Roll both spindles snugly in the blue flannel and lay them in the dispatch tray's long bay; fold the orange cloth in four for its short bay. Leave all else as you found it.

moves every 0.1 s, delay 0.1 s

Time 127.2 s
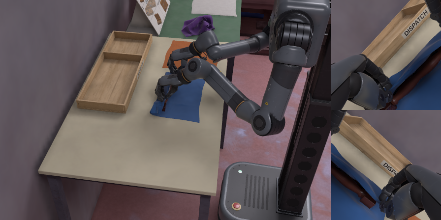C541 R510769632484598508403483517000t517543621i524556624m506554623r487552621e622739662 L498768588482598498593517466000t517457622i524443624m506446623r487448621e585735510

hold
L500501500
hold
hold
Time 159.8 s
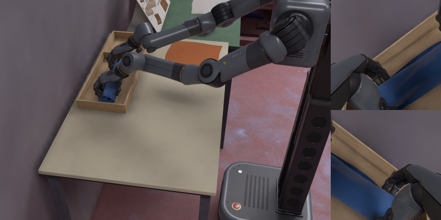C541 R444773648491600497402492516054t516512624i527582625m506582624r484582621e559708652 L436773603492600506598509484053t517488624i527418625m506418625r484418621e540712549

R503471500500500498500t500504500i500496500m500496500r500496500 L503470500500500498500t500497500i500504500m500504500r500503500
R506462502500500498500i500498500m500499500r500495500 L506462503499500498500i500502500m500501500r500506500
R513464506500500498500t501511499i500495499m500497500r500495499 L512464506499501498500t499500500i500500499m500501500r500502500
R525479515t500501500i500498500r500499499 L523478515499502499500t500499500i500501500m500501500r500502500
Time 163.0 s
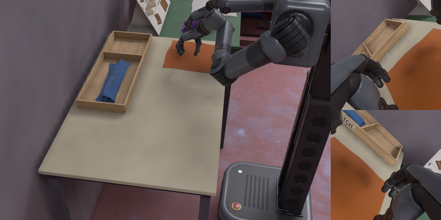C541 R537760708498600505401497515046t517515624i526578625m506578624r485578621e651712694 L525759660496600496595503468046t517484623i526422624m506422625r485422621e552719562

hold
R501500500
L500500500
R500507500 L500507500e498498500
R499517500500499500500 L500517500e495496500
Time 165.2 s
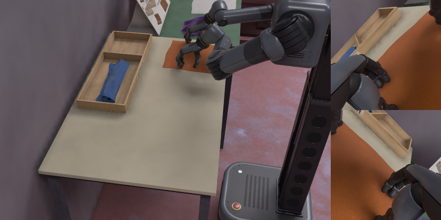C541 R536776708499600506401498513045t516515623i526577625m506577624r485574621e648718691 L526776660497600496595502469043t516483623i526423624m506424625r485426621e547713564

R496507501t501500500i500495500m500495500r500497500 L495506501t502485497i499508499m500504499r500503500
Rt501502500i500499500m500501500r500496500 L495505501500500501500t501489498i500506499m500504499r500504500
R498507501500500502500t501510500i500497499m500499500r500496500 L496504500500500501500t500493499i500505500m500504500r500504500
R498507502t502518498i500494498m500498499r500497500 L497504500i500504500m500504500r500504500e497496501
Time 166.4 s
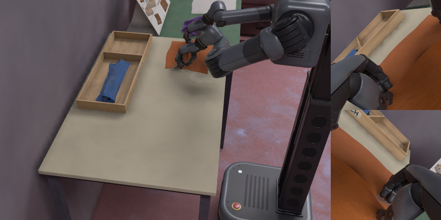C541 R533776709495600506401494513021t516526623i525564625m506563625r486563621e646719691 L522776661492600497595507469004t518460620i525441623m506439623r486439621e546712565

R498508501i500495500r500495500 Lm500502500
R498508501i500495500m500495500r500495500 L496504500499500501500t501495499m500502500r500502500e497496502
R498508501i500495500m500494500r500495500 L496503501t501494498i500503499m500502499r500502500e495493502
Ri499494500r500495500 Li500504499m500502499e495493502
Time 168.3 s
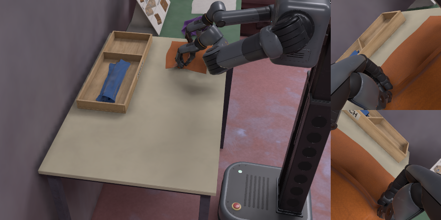C541 R532776709493600507401492513000t516532623i523546623m506547624r487548621e646719690 L521776662490599498595509469000t517457621i524442624m506444623r487445621e544709566

R500503501 L499500501t501493498
Lr500501500
R500502501m500496498 L499499500
Lt501492497i499507498m500502499
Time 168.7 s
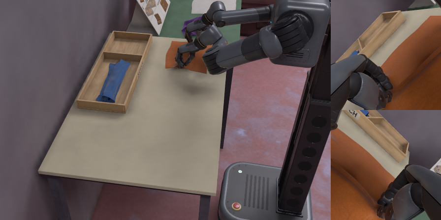C541 R532776709493600506401492513000t516532623i523546623m506547624r487548621e646719690 L521776662490599497595509469000t517457621i524442624m506444623r487446621e544709566

R500499501 L499498500
R500496500 L499495500
R499489500500500502500 L498488501501500501500r500501500
R498481500500500503500 L498481501501500502500
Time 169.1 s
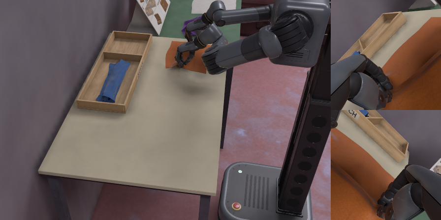C541 R531775709493600506401492513000t516532623i523546623m506547624r487548621e646719690 L521774662490599497595509469000t517457621i524443624m506444623r487447621e544709566

R498483500 L499483500
R499492500500500501500 L499492500500500501500
hold
hold
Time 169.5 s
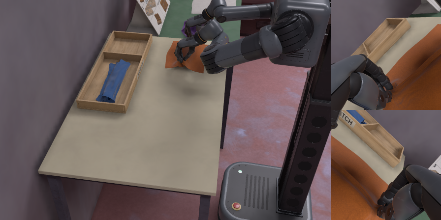C541 R531769709490599506401489513000t516532623i523546623m506547624r487548621e647718691 L520769662488599498594511469000t517457621i524443624m506444623r487447621e542707565

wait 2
R500500499
hold
R499500499
hold
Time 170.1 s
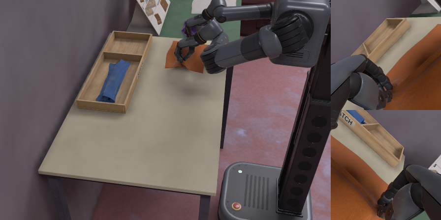C541 R531770709490599506401489513000t516532623i523546623m506547624r487548621e647718691 L520769662488599498594511469000t517457621i524443624m506444623r487447621e542707565

hold
R499497500 L499497500e497496500
R491484503501500499500 L490484502500500499500e493490500
R481470505501500498500 L480471503500500498500e490485501
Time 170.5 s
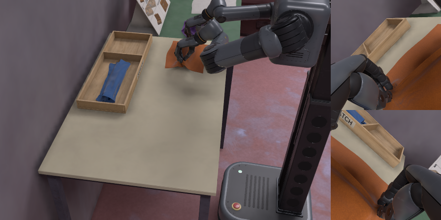C541 R530769709490599506401489513000t516532623i523546623m506547624r487548621e647718691 L520768662488599498594511469000t517457621i524443624m506444623r487447621e542707565

R476464506500500498500 L475464504499500498500e489483501
R475464507 L474464504499500498500e490483503
R473466507 L473466506e492483505
R471471507501501501500 L471471506500500501500e494483506
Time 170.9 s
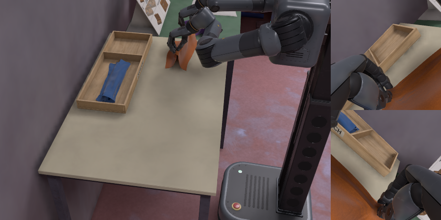C541 R521755712493599507401492513000t516532623i523546623m506547624r487548621e638715698 L510755664491600497595508469000t517457621i524443624m506444623r487447621e537700566

R475481506501501503500 L475481505501500504500e496488505
R483492504501500504500 L483493503501500505500
R502508499501499505500 L502507499501499506500
R520519495501500507500 L520519495501499506500
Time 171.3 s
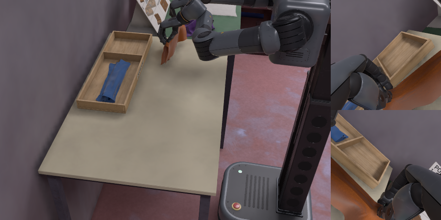C541 R510747714489599508402489514000t516532623i523546623m506547624r487548621e628713700 L500746666487599498594512469000t517457621i524443624m506444623r487447621e536695568

R531521493501500506500 L531522493502500506500
R535519492501500505500 L535520492501500505500
R533522492501500504500 L533522492501500504500e506513495
R531525493501500503500 L531524493e507512497
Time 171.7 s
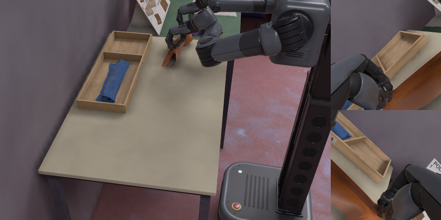C541 R521755712481598509403480513000t516532623i523546623m506547624r487548621e642717694 L511754664479598500593520470000t517457621i524443624m506444623r487447621e538701565

R529526493501500502500 L530526493500500502500e509514498
R530526493500500502500 L530526493500500502500e510515500
R529524493500500503500 L530525493500500502500e511514500
R528522493501500503500 L529523493500500503500e511513501
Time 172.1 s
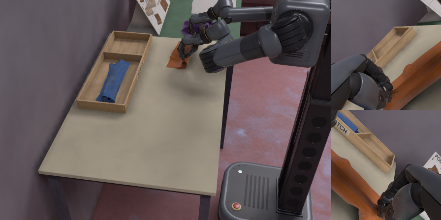C541 R534766709477597511404476513000t516532623i523546623m506547624r487548621e656718685 L524765661475597501592524470000t517457621i524443624m506444623r487447621e542707564

R525518494501500504500 L525518494501500504500e510511502
R520513495501500505500 L520513495501500504500
R511507497 L511506498501500503500
R504503499 L504502499500500501500
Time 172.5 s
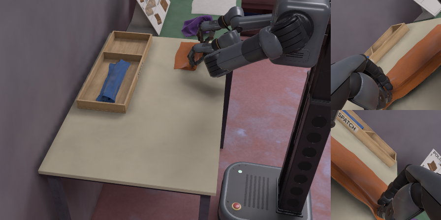C541 R545773706471595512406470513000t516532623i523546623m506547624r487548621e666718676 L534773658469595502591530470000t517457621i524443624m506444623r487447621e546712565

hold
hold
hold
hold
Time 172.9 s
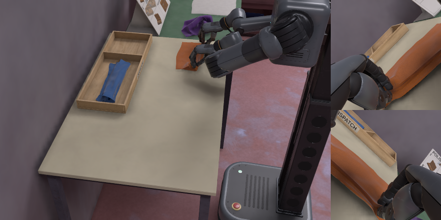C541 R546774706471595512406469513000t516532623i523546623m506547624r487548621e667718675 L535774658469595502590531470000t517457621i524443624m506444623r487447621e547713565

L499500500
hold
hold
hold
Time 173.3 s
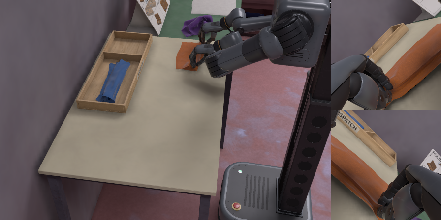C541 R546774706471595512406469513000t516532623i523546623m506547624r487548621e667718675 L535774658469595502591531470000t517457621i524443624m506444623r487447621e547712565

R499488500499500498500 L499487500500500498500
R499476500499500495500 L499476500499500495500
R501472500499500494500 L500472499498500494500
R504475499499500495500 L503475498498500495500e492492497
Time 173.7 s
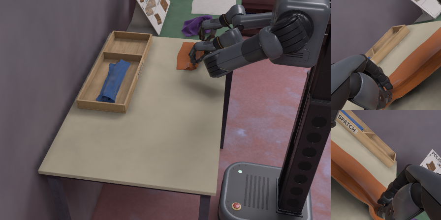C541 R546769706474596511405472513000t516532623i523546623m506547624r487548621e667716678 L535768658472596502592527470000t517457621i524443624m506444623r487447621e545711564

R507482498499500497500 L507482498
R510492497 L510492498
R513505497500499501500 L514505497500500501500
R515516497501499503500 L515515497501500503500
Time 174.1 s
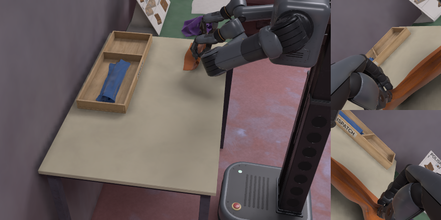C541 R549761705479597510404477514000t516532623i523546623m506547624r487548621e669711682 L538761657476597500593522470000t517457621i524443624m506444623r487447621e543709563

R514520497501500504500 L514520497501500504500
R511519497501500504500 L512520497501500504500
R509519498501500504500 L509519497501500504500
R508518498501500503500 L508518498501500503500
